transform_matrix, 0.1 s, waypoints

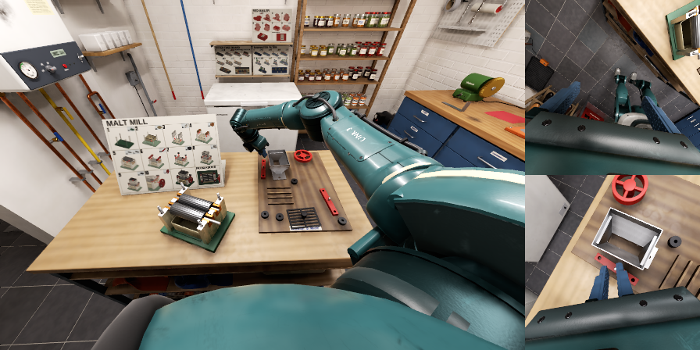R 630 -373 108, 9 -47 -88, -98 -20 1, 15. L 298 271 368, 0 0 -100, 0 -100 0, 110. Base. Head -32 43. Camera 100 -44 559, 62 -39 -68, -53 -85 0
right matrix: 0.183 -0.979 0.087 0.630 -0.861 -0.203 -0.467 -0.373 0.475 0.011 -0.880 0.108; gripper: 0.015
left matrix: 1.000 0.002 -0.003 0.298 0.002 -1.000 0.001 0.271 -0.003 -0.001 -1.000 0.368; gripper: 0.110
base: 0.000 0.000 0.000
head: -0.556 0.749

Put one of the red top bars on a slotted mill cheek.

right matrix: 0.194 -0.977 0.085 0.630 -0.860 -0.211 -0.464 -0.373 0.471 0.017 -0.882 0.101
left matrix: 1.000 0.001 0.000 0.299 0.001 -1.000 -0.001 0.271 0.000 0.001 -1.000 0.367
base: -0.001 0.000 0.000
head: -0.553 0.748
